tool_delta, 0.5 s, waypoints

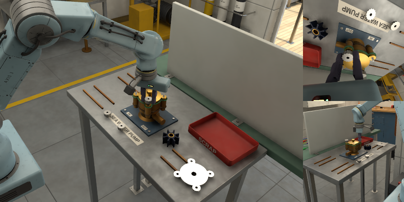R 4 600 810, 0 100 0, -95 0 32, 25. Base. Camera 717, 3 60 80, 100 -4 0

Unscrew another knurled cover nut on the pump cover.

R511493499500500379490 B500500500
